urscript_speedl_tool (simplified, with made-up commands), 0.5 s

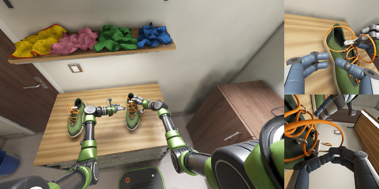R -74 754 524, -91 -7 41, -1 -98 -19, 0, tips 0 -2 129, 12 2 131, -12 4 130. L -163 796 476, 47 63 62, 88 -34 -32, 13, tips 0 16 129, 12 -14 131, -12 -14 131. Base. Camera 1785, 0 80 60, 100 0 0

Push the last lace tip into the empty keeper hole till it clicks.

right: speedl(in_tool([0.003, -0.017, -0.002, 0.00, 0.00, 0.00]), a=5)
right: rq_move(255)
right: set_thumb([0.000, 0.007, -0.005])
right: set_index([0.000, -0.006, -0.004])
right: set_middle([0.000, -0.007, -0.003])
left: speedl(in_tool([0.000, 0.000, 0.000, 0.00, 0.00, 0.00]), a=5)
left: rq_move(228)
left: set_thumb([0.000, 0.000, 0.000])
left: set_index([0.000, 0.000, 0.000])
left: set_middle([0.000, 0.000, 0.000])
set_base([0.000, 0.000, 0.000])
